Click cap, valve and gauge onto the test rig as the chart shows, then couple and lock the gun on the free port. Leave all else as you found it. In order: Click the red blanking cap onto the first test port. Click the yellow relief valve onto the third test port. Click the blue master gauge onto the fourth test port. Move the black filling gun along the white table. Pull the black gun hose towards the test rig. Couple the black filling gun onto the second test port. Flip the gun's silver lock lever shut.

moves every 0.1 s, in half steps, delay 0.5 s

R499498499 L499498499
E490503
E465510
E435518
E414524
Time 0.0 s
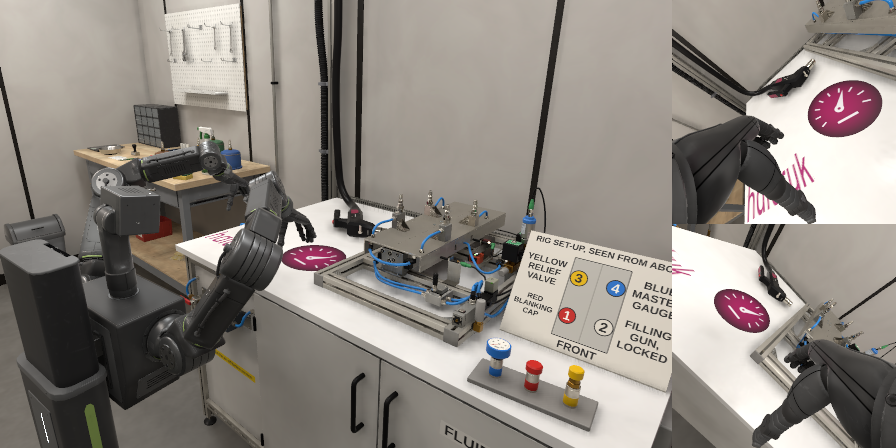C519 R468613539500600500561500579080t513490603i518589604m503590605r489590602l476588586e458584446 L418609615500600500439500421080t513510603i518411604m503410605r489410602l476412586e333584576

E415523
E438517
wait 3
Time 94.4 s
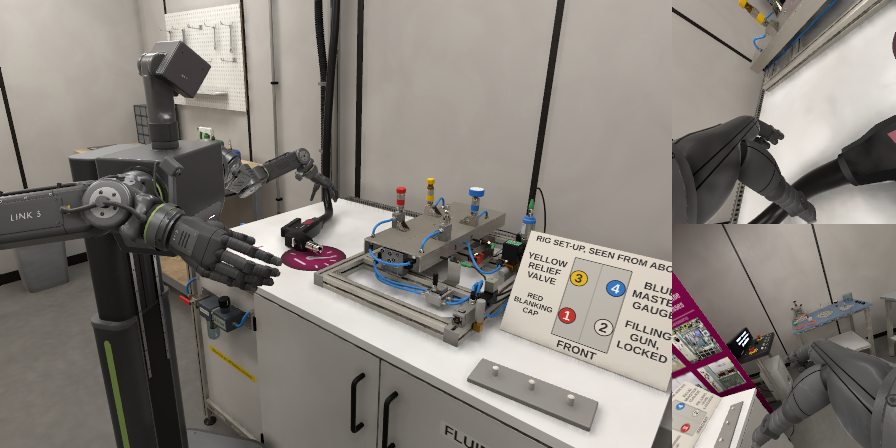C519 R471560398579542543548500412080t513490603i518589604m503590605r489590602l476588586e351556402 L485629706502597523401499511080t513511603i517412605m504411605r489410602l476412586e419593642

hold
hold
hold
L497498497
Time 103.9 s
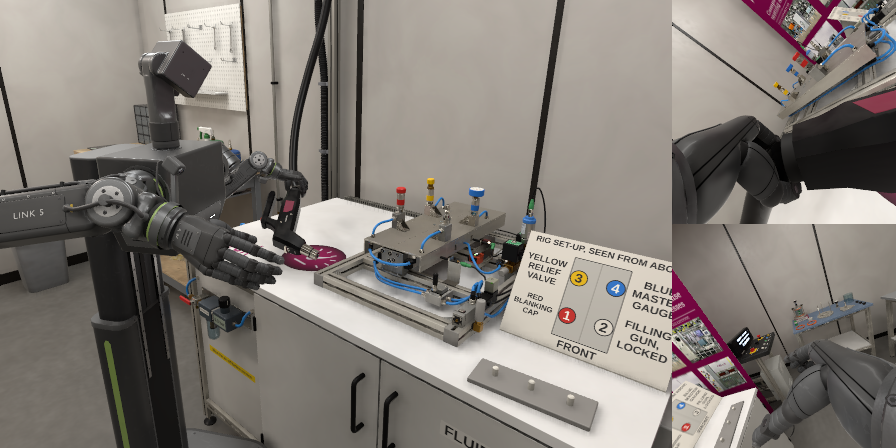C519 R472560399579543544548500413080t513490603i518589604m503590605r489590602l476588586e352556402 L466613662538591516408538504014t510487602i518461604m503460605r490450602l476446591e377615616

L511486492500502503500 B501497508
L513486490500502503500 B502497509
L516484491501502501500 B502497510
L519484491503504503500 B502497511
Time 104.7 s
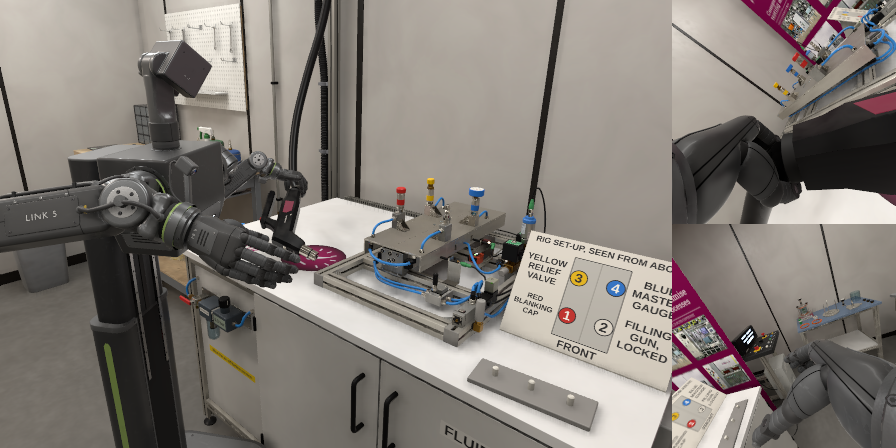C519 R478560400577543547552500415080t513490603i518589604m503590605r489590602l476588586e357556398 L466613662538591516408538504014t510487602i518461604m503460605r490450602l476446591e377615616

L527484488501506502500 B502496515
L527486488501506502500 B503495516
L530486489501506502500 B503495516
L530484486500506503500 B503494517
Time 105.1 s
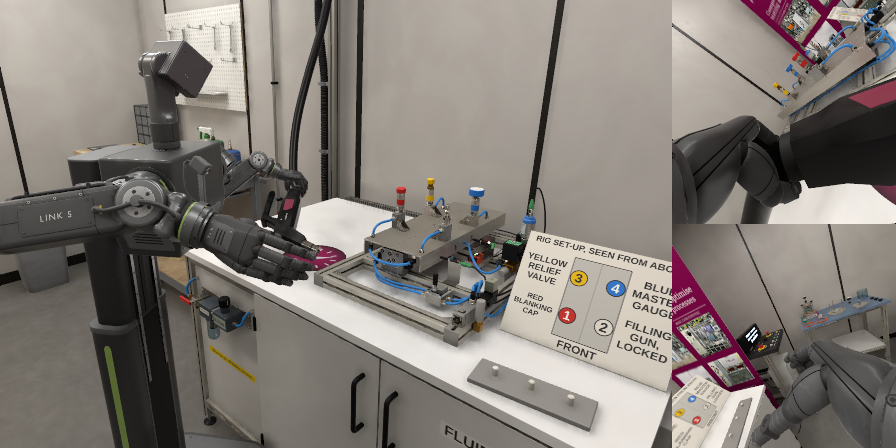C519 R483560402576543550555500416080t513490603i518589604m503590605r489590602l476588586e362556396 L466613662538591517408538504014t510487602i518461604m503460605r490450602l476446591e376615616

L533484484502506503500 B503494518
L534484485502506503500 B504494518
L535484484502508503500 B504494519
L537484486501508502500 B504494520
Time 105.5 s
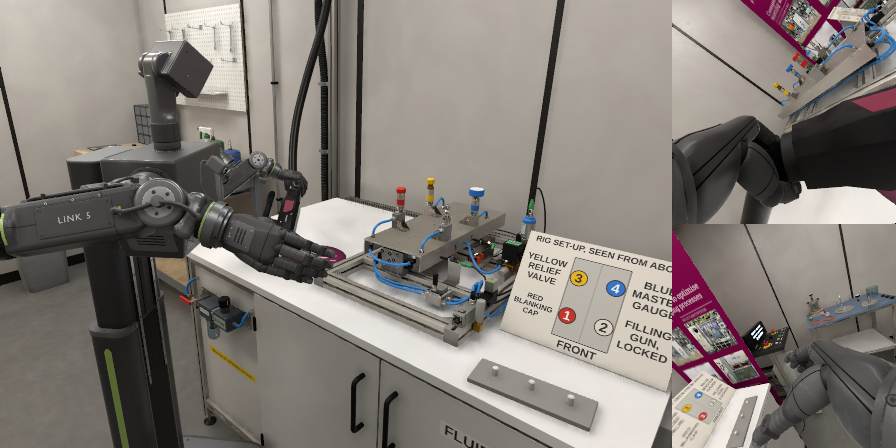C519 R489560404573543553559500419080t513490603i518589604m503590605r489590602l476588586e369556393 L465613662538591517408538504014t510487602i518461604m503460605r490450602l476446591e376614616

L537484487501508502500 B504494520
L538484484501508502500 B504494520
L538484482501508502500 B504493521
L540484482501508502500 B504493522
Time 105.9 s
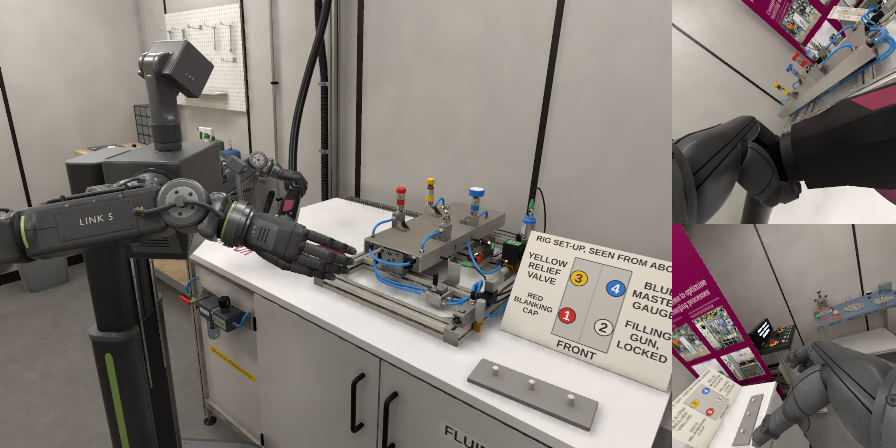C519 R496560407570543557563500422080t513490603i518589604m503590605r489590602l476588586e377556389 L466613662538591517407538504014t510487602i518461604m503460605r490450602l476446591e375613616

L542484481501510502500 B504493523
L544484484501510502500 B504493523
L544484484501510502500 B505492523
L545484482501510502500 B505492523
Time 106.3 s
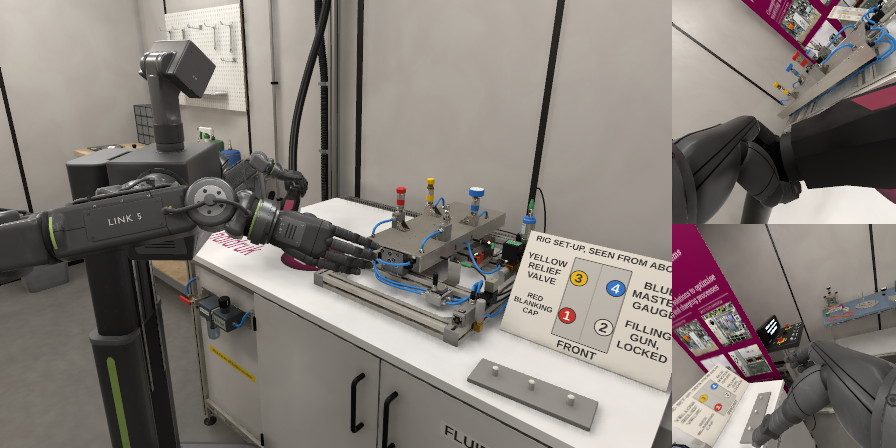C519 R504560411567543561567500426080t513490603i518589604m503590605r489590602l476588586e386556386 L466613662538591517407538503014t510487602i518461604m503460605r490450602l476446591e375612616

L546484480501510502500 B505492524
L547484479501510502500 B504492525
L547484482503510501500 B505492525
L548482480503510501500 B505492525
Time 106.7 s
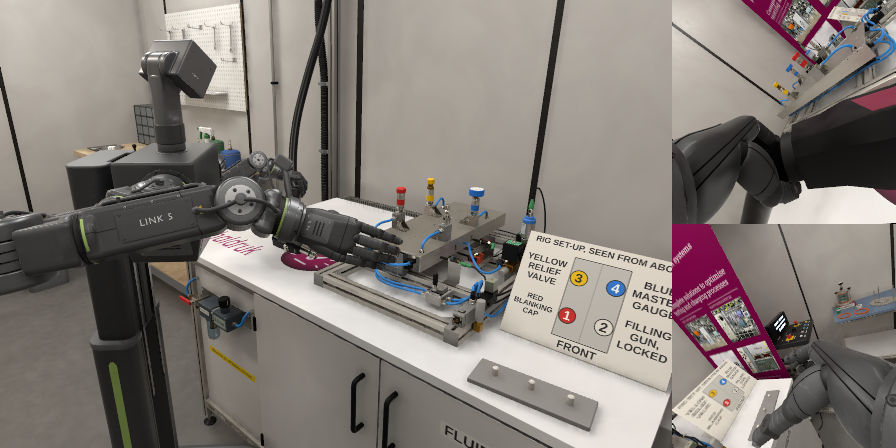C519 R512560416563543565572500431080t513490603i518589604m503590605r489590602l476588586e396556383 L465613662538591516408538503014t510487602i518461604m503460605r490450602l476446591e374611616

L549482481503510503500m502514491 B505492525
L551484481502510504500 B505492526
L550484480501512502500 B505492526
L551484481501512502500 B505492526
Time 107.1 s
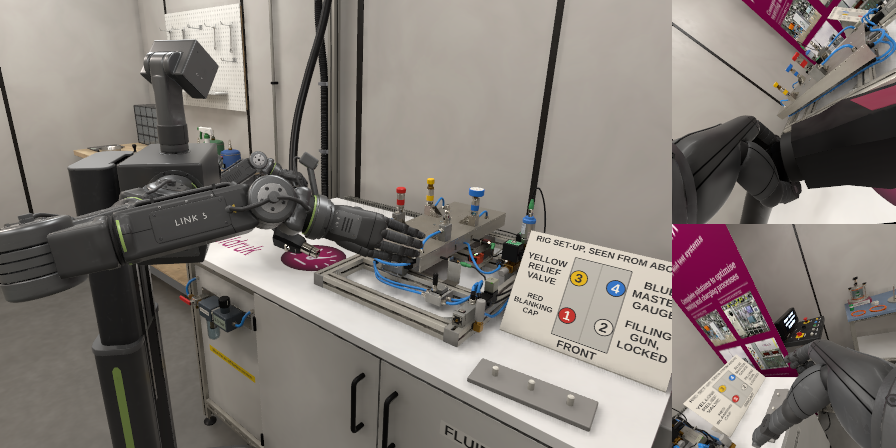C519 R521560421558543570577500436080t513490603i518589604m503590605r489590602l476588586e407556380 L466613662538591516408538503014t510487602i518461604m503460605r490450602l476446591e373609615

L550484480503512501500l501502500 B505492526
L550482479503510501500 B505492526
L550484478502510501500 B505492527
L550482479501510502500 B505491527
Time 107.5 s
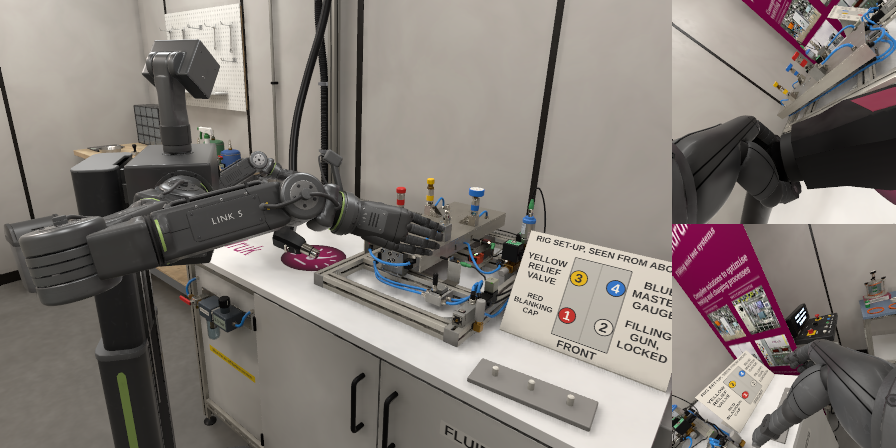C519 R530560428553543574581500442080t513490603i518589604m503590605r489590602l476588586e419556379 L466613662537591517407537503013t510487602i518461604m503461605r490450602l476446591e373607615

L553484480501512502500 B505491526
L553482479500512502500 B505491526
L553482480502512502500 B505492526
L551482481502510502500 B505492527
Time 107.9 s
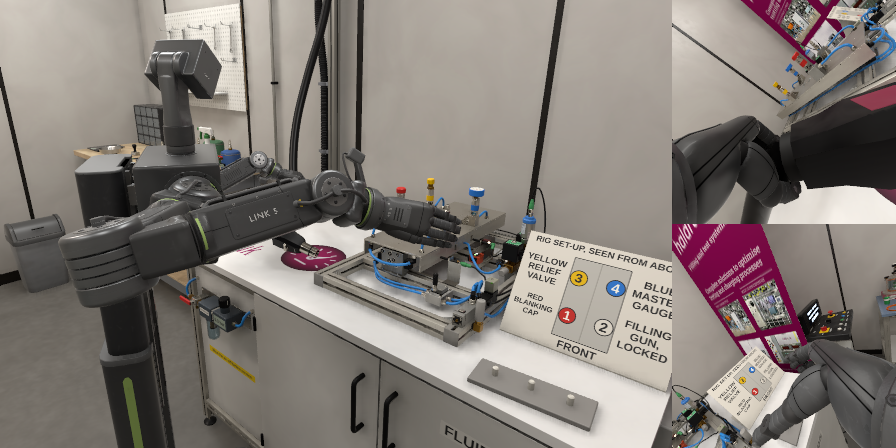C519 R538560436547543577586500448080t513490603i518589604m503590605r489590602l476588586e431556378 L466613662538591517407538504013t510487602i518461604m503461605r490450602l477446592e372604614

L549484481502510502500 B505492526
L549484480502510502500e531476527 B505492526
L551484479502512500500e532476526 B505492526
L550482480500512500500e533476526 B505491526
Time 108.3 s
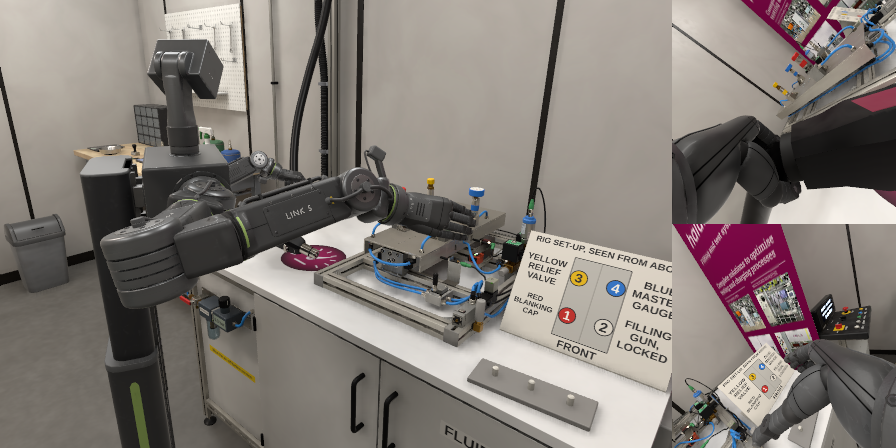C519 R546561444541543581589500455080t513490603i518589604m503590605r489590602l476588586e444556378 L466613662538591516407537504013t510487602i518461604m503461605r490450602l477446592e371601614

L550482481500510500500e535478525 B505491525
L549482482500510502500e536482523 B505492525
L549482481502510502500e538486522 B505493525
L547482482502510502500e539488520 B505492525
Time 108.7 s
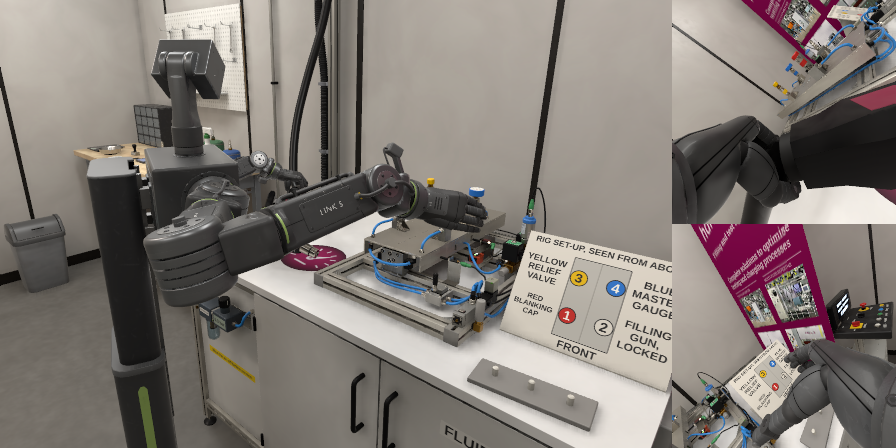C519 R552560452534543584593500462080t513490603i518589604m503590605r489590602l476588586e456556379 L466613662537591517407537504013t510487602i518461604m503461605r490450602l477446592e370598613

L545484483502510502500e541494517 B505492524
L548482479502510502500e542498515 B505492524
L548482480502510502500e544500514 B504493523
L546482481502510500500e544502513 B504493523
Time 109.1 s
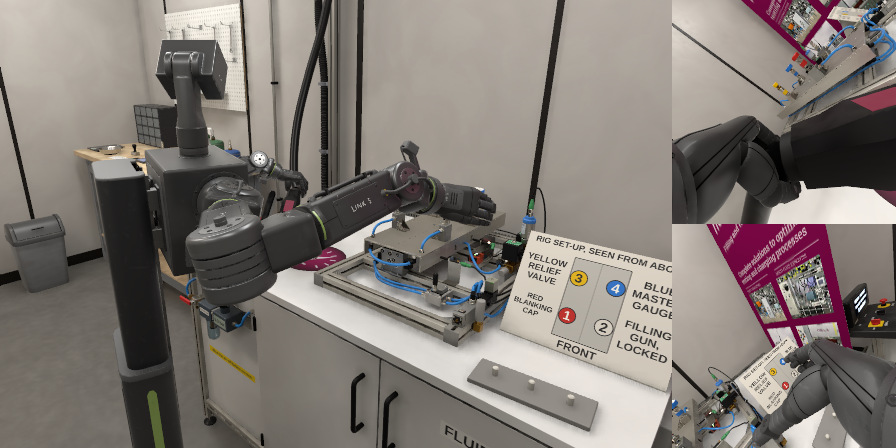C519 R559561461528543586595500469080t513490603i518589604m503590605r489590602l476588586e467556381 L466613662538591516407538504013t510487602i518461604m503461605r490450602l477446592e371597612

L543482482502510500500e543502514 B504493522
L543482480502510502500e543502512 B505493522
L543484481500508502500e543502513 B504493522
L544484482502508502500e541502512 B504493521
